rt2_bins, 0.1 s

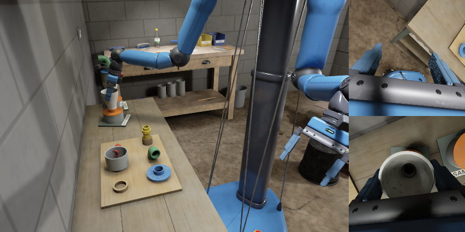R 360 -670 161, 26 -23 -94, -64 -77 0, 90. L 423 323 229, 52 -22 -83, -2 -97 25, 94. Base. Camera 980 417 615, -65 -62 -44, -68 73 -3

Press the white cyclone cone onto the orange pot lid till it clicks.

0 128 128 131 128 128 128 0 128 128 128 128 128 128 0 128 128 128
